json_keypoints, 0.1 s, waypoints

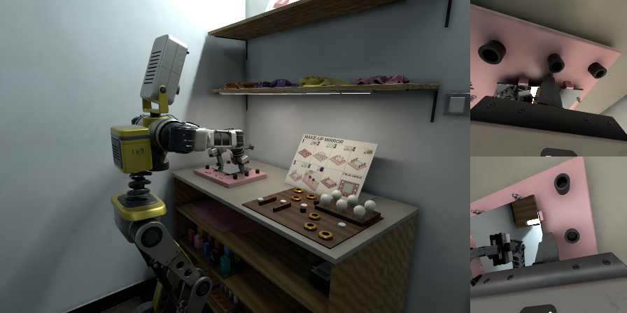R 577 124 49, 34 19 -92, 5 -98 -18, 0. L 566 324 48, 21 -17 -96, 98 9 20, 0. Base. Camera -359 -1099 493, 57 79 -22, 81 -59 -1
{"right": {"points": [536.5, 101.8, 159.3, 576.4, 134.2, 50.4, 577.4, 114.5, 46.7]}, "left": {"points": [540.0, 344.1, 163.4, 575.5, 324.9, 50.0, 556.0, 323.0, 45.9]}, "base": [0.0, 0.0, 0.000]}

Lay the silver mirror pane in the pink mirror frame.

{"right": {"points": [534.5, 97.2, 159.1, 574.1, 131.0, 50.5, 575.0, 111.3, 46.6]}, "left": {"points": [539.5, 351.7, 165.1, 574.7, 330.4, 51.9, 555.0, 328.7, 47.9]}, "base": [-0.9, 0.0, 0.000]}
